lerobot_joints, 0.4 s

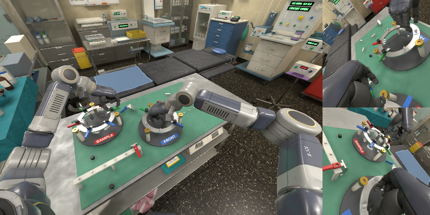R joints 23 84 -85 88 84 -58 -1, 492 44 145, 0 0 -100, 41 91 0, 17, tips 15 24 124, 15 69 126, 7 43 74, -10 40 66, -22 39 59. L joints 49 66 -48 76 76 -91 -38, 560 280 178, 0 1 -100, -62 78 0, 17, tips 15 -24 125, 15 -70 125, 6 -43 74, -10 -41 66, -22 -39 59. Torso joints 589. Base. Camera 118 5 605, 73 4 -68, 6 -100 0
{"right_j1.pos": 23.0, "right_j2.pos": 83.7, "right_j3.pos": -84.6, "right_j4.pos": 88.4, "right_j5.pos": 84.0, "right_j6.pos": -58.2, "right_j7.pos": -1.3, "right_grip.pos": 17, "right_thumb_x.pos": 15.0, "right_thumb_y.pos": 24.5, "right_thumb_z.pos": 124.1, "right_index_x.pos": 15.0, "right_index_y.pos": 69.2, "right_index_z.pos": 125.6, "right_middle_x.pos": 6.6, "right_middle_y.pos": 43.3, "right_middle_z.pos": 73.9, "right_ring_x.pos": -9.7, "right_ring_y.pos": 39.9, "right_ring_z.pos": 66.3, "right_little_x.pos": -21.5, "right_little_y.pos": 39.4, "right_little_z.pos": 59.4, "left_j1.pos": 48.8, "left_j2.pos": 66.3, "left_j3.pos": -47.5, "left_j4.pos": 75.7, "left_j5.pos": 75.9, "left_j6.pos": -91.4, "left_j7.pos": -37.9, "left_grip.pos": 18, "left_thumb_x.pos": 15.3, "left_thumb_y.pos": -23.9, "left_thumb_z.pos": 124.7, "left_index_x.pos": 15.0, "left_index_y.pos": -69.6, "left_index_z.pos": 125.0, "left_middle_x.pos": 6.3, "left_middle_y.pos": -43.2, "left_middle_z.pos": 74.1, "left_ring_x.pos": -10.0, "left_ring_y.pos": -40.5, "left_ring_z.pos": 65.9, "left_little_x.pos": -21.7, "left_little_y.pos": -39.3, "left_little_z.pos": 59.5, "t1.pos": 589.0, "forward.pos": 0.0, "left.pos": 0.0, "turn_left.pos": 0.0}

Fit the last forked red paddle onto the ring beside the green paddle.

{"right_j1.pos": 13.0, "right_j2.pos": 80.4, "right_j3.pos": -80.8, "right_j4.pos": 80.4, "right_j5.pos": 98.5, "right_j6.pos": -65.8, "right_j7.pos": -33.8, "right_grip.pos": 18, "right_thumb_x.pos": 15.3, "right_thumb_y.pos": 24.2, "right_thumb_z.pos": 124.9, "right_index_x.pos": 14.8, "right_index_y.pos": 68.8, "right_index_z.pos": 125.5, "right_middle_x.pos": 6.5, "right_middle_y.pos": 43.4, "right_middle_z.pos": 73.6, "right_ring_x.pos": -9.8, "right_ring_y.pos": 39.8, "right_ring_z.pos": 66.3, "right_little_x.pos": -21.3, "right_little_y.pos": 39.4, "right_little_z.pos": 59.5, "left_j1.pos": 48.8, "left_j2.pos": 66.2, "left_j3.pos": -47.6, "left_j4.pos": 75.7, "left_j5.pos": 75.8, "left_j6.pos": -91.3, "left_j7.pos": -37.9, "left_grip.pos": 18, "left_thumb_x.pos": 15.2, "left_thumb_y.pos": -23.9, "left_thumb_z.pos": 124.6, "left_index_x.pos": 14.8, "left_index_y.pos": -69.3, "left_index_z.pos": 125.0, "left_middle_x.pos": 6.2, "left_middle_y.pos": -43.4, "left_middle_z.pos": 74.4, "left_ring_x.pos": -10.0, "left_ring_y.pos": -40.6, "left_ring_z.pos": 66.1, "left_little_x.pos": -21.4, "left_little_y.pos": -39.6, "left_little_z.pos": 59.5, "t1.pos": 589.4, "forward.pos": -0.1, "left.pos": 0.0, "turn_left.pos": 0.0}
